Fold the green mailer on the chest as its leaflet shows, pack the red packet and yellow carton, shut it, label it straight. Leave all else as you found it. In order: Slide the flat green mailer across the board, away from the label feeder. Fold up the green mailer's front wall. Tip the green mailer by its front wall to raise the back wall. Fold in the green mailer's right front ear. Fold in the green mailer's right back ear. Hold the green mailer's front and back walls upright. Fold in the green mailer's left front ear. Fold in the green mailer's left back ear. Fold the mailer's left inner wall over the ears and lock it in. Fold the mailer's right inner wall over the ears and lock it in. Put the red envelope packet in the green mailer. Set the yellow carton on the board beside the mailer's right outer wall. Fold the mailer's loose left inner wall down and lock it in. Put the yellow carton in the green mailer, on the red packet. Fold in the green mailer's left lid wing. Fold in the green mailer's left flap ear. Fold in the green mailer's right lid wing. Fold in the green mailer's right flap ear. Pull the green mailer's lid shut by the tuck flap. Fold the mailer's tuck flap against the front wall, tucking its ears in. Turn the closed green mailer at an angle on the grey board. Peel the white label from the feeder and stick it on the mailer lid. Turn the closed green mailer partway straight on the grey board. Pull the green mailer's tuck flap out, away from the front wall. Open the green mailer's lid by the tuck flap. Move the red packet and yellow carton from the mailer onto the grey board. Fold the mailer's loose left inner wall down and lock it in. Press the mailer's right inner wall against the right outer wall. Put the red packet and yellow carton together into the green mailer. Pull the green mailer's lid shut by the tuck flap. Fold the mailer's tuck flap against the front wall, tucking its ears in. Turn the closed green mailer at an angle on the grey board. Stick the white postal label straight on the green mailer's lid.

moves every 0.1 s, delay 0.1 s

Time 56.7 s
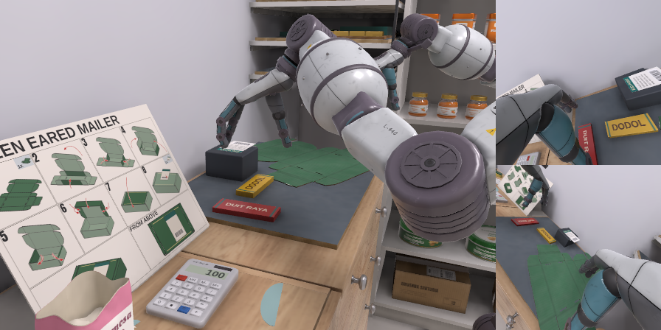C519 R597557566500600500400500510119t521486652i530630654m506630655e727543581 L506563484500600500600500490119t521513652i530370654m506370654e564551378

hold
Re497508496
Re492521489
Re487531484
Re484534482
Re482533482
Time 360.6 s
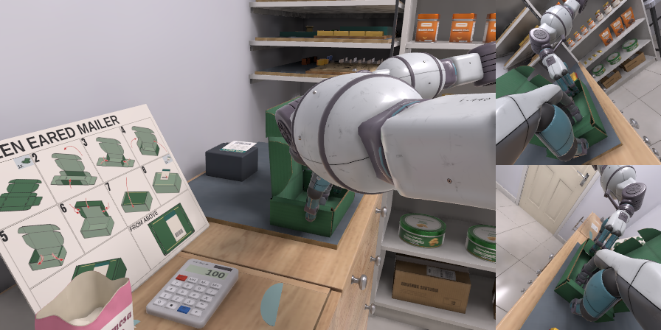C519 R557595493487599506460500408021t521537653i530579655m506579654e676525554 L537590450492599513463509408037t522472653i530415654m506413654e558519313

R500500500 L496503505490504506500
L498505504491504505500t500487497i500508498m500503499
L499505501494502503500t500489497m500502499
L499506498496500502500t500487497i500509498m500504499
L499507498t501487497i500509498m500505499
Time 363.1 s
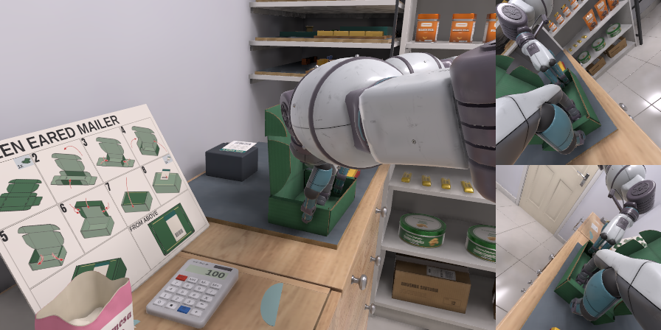C519 R558595493486599506460500408021t521538653i530579655m506579654e676525554 L535594449482598495458488410008t521455651i530428653m506427653e554515322

Lt502487496i500508498
hold
L499511497
Lt502488497i500507498m500503500
L499512497t502489497
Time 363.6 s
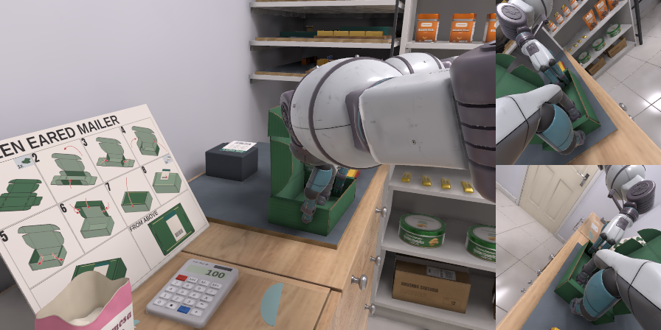C519 R558595493486599506460500408021t521538653i530579655m506579654e676525554 L535594449482598495458488410008t521456651i530428653m506426652e554516322

hold
Lt502491497i500506498m500503499
Rt501502500 Lt502492498i500505498m500502499
Lt502493498
Lt502492498
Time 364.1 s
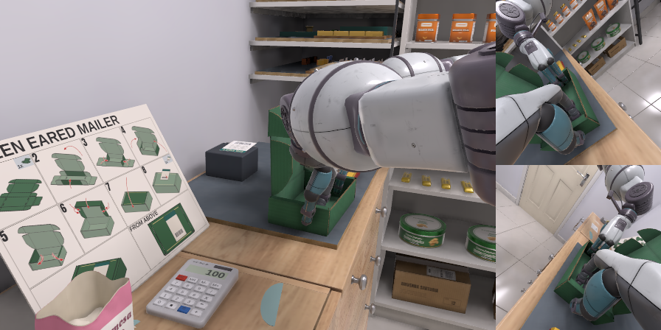C519 R558594493486599506460500408021t522537653i530579655m506579654e676525554 L535595449482598495458488410009t521456652i530428653m506426653e554516322

hold
Rt500503499 Lt502493498i500504499
L499505499500500500500t501498500i500501500m500501500
L498503500500501500500t500501500i500499500m500499500
L497501500500502499500
L497498501501502499500i500499500m500498500
L498496502501502499500t500500499i500498500
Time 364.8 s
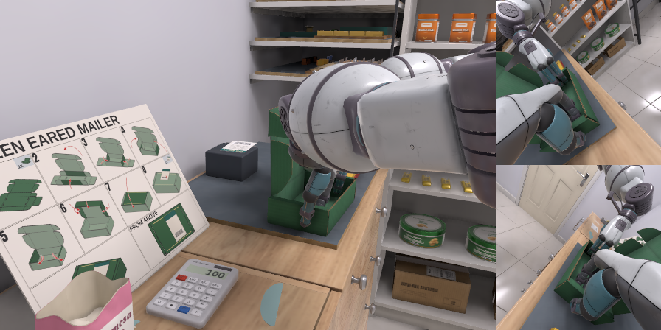C519 R557595493486599506460500408021t522538653i530579655m506579654e676525554 L534596449483598495457488411012t521459652i530427653m506426653e554516322

Rt499502500 L499494502502502499500
L499486501505502497500t500500499i500498500m500498500e501497493
L498478498509502495500e504498485
L497473497512502494500e506500480
L498475496512502494500e507503481
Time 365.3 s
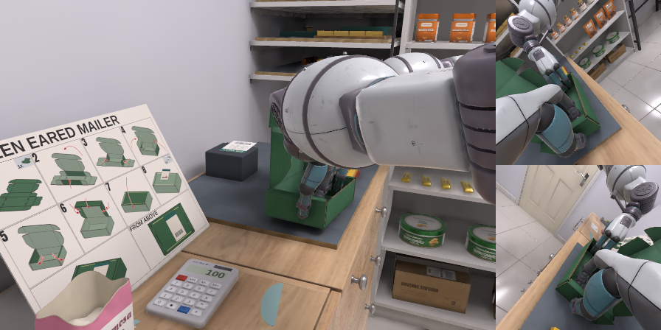C519 R557594493486599506460500408020t521538653i530579655m506579654e676524554 L533588449487599505453499412017t520461652i530425653m506423653e555515317

L499484497508501496500
Rt500500499 Lt500499500
Rt500499500 L500501501t500501501i500499501m500499501
Rt500498500 L500501501500500499500t501503501i500497501m500498501
Lt501504501i500496501m500497501
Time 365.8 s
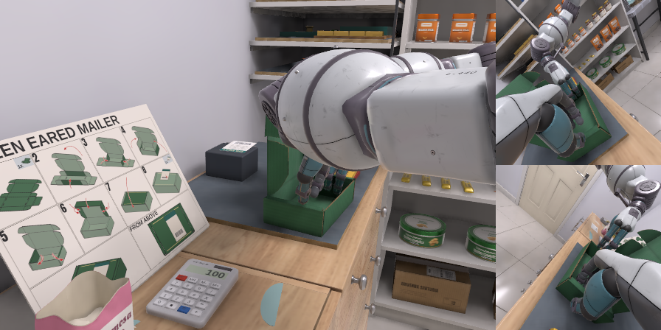C519 R557595493486599506460500409020t521539653i530579655m506579654e676525554 L533583449492599515452509413017t520461652i530424654m506422654e557516314

Lt501503501
L500501499t500502501
Li500499500
L500502500
L500502500
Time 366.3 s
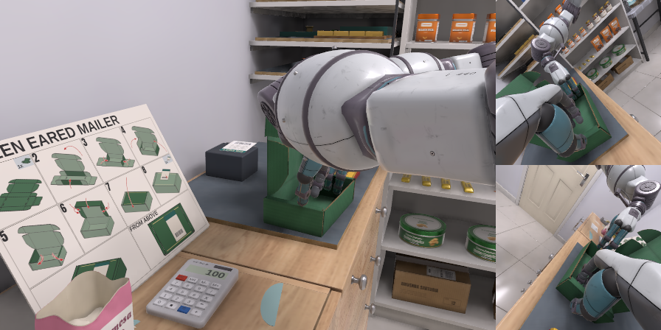C519 R557594493486599506460500408021t521538653i530579655m506579654e676525554 L533583449492599515452510413024t521464653i530420654m506420654e557516314

L501502500
hold
hold
hold
L497499499498500500500t500496500i500502500m500503500
L494498499496501501500t500495500i500504500m500504500
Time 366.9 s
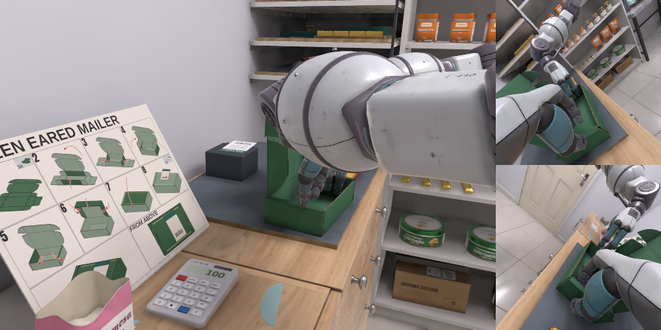C519 R557595493486599506460500408021t521538653i530579655m506579654e676525554 L533583449492599515452509413024t521464653i530420654m506420654e557516315

L493497499495501501500t500495500m500504500
L493498499495501501500t500495500i500504500m500504500
L493498498496501500500t500496500i500504500m500504500
L494499499496501500500t500496500i500504500m500505500
L496505499t500496500i500504500m500505500
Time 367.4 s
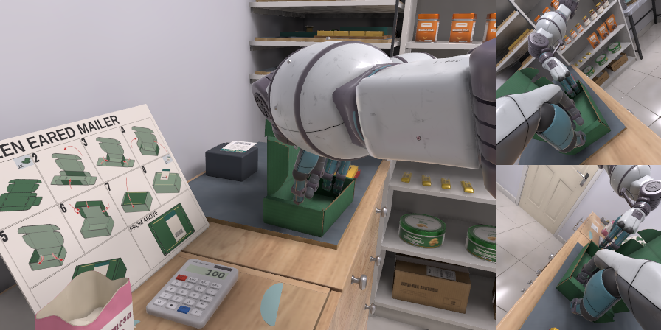C519 R557595493487599506460500408021t521538653i530579655m506579654e676525554 L530582448492599507451502413011t521457653i530426654m506426654e555514318

L498510500t500496500i500504500m500505500
L500512499t500496500i500505500m500505500
L500509500t500496500i500505500m500505500
L500509499t500495500i500504500m500504500
L500512499t500498499i500501500m500501500
